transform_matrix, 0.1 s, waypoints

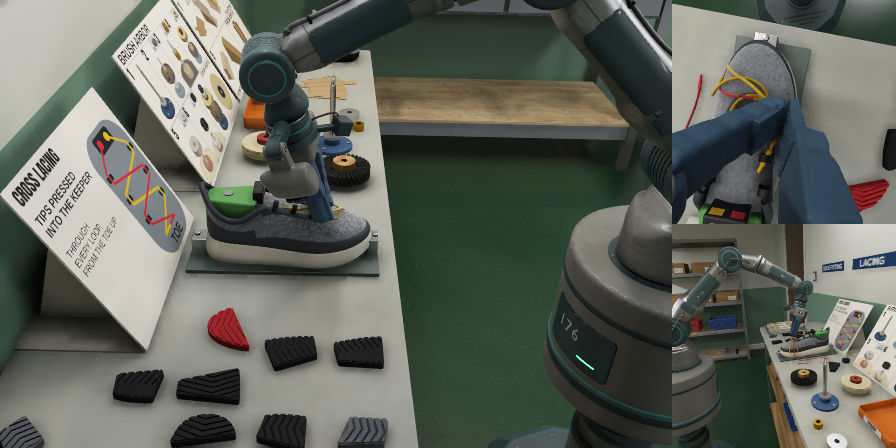R 560 -182 956, -31 4 -95, 43 90 -10, 0. Base. Camera 849 650 1502, -29 -79 -54, -94 34 2
matrix: -0.850 0.426 -0.309 0.560 0.437 0.899 0.037 -0.182 0.294 -0.103 -0.950 0.956; gripper: 0.000
base: 0.000 0.000 0.000

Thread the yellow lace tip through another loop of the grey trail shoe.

matrix: -0.854 0.426 -0.300 0.561 0.436 0.899 0.035 -0.182 0.284 -0.101 -0.953 0.956
